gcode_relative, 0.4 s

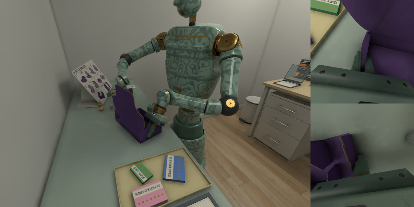R 486 -168 824, 9 3 -100, -2 -100 -3, 0. L 515 125 834, 57 -1 -82, -2 -100 -1, 9. Base. Camera 865 596 1314, -58 -67 -46, -76 65 -1

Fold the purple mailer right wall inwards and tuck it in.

T1 G91 G1 X0.6 Y0.2 Z-8.8 A-4.4 B0.1 C0.0 S0.4
T2 G91 G1 X0.0 Y0.0 Z0.0 A0.0 B0.0 C0.0 S0.4
